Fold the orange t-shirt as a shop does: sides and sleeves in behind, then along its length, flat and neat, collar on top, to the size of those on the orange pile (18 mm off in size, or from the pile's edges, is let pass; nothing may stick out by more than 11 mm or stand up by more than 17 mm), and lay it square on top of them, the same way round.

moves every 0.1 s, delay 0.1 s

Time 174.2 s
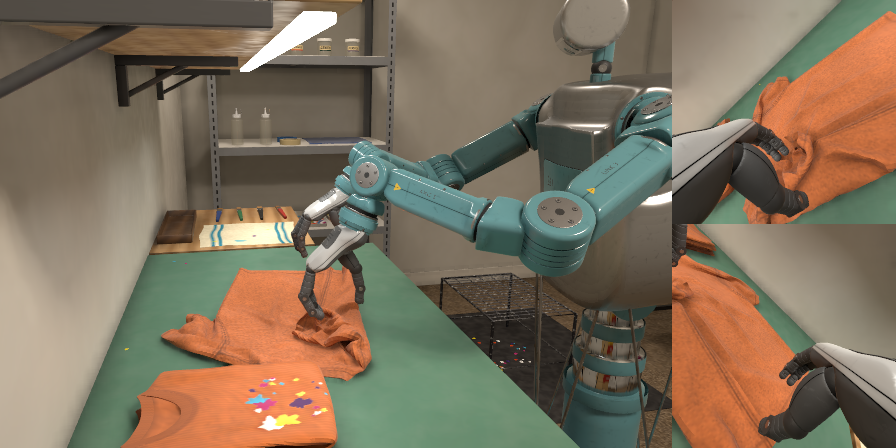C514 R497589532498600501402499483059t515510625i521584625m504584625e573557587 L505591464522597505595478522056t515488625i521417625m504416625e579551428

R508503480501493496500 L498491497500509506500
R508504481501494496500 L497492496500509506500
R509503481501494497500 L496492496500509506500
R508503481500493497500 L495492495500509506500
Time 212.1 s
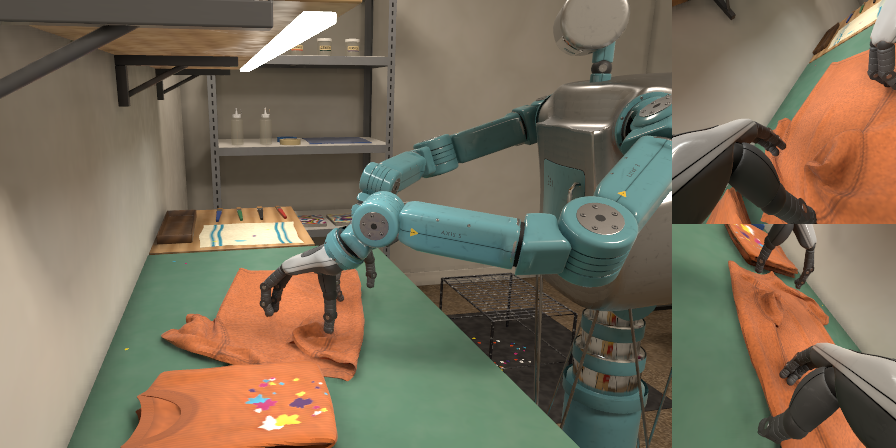C514 R514601507515599508414517452060t515509625i522585625m504584625e566542577 L489591451483598507590518461085t515504625i521404625m504404625e587551418

L498501501504499508500
L499504500502499505500
L500506500
L500508500
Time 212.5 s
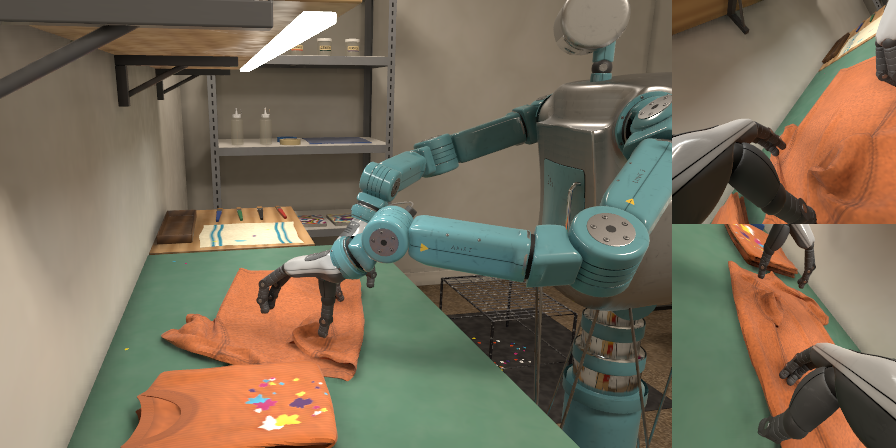C514 R514601507515599508414517452060t515509625i521584626m504584625e566542577 L488592451473596511588529463085t515504625i521404625m504404625e590554417

Ri499500500 L500510500
L500511500
L500511500
L500509501
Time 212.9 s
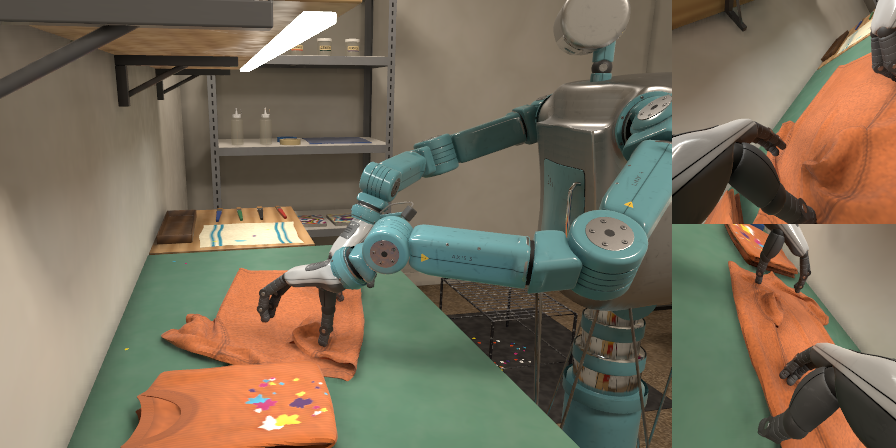C514 R514601507515599508414517452060t515509625i521584625m504584625e566542577 L488596451473596511588529463085t515504625i521404625m504404625e591556418

L500508500
L501505499
L502502499
L504500499
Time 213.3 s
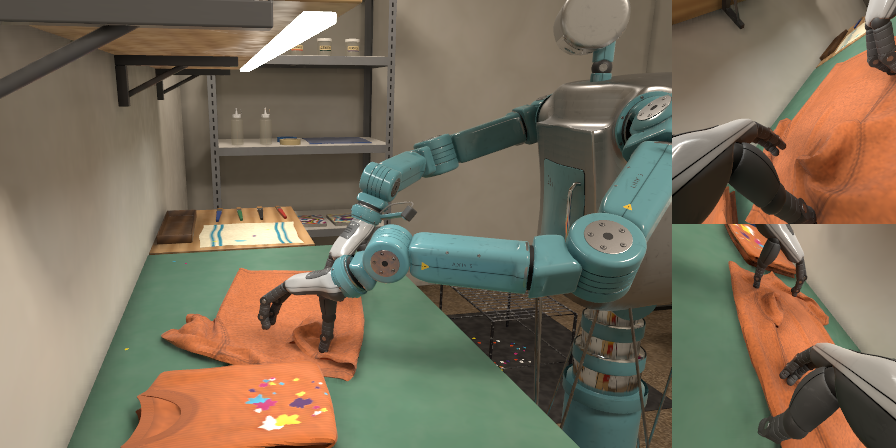C514 R514601507515599508414517452060t515509625i521584625m504584625e566542577 L488599451473596511588529463085t515503625i521404625m504404625e591557418

Ri500501500 L505500500
L505500500
Ri501501500 L505500499
L505500498
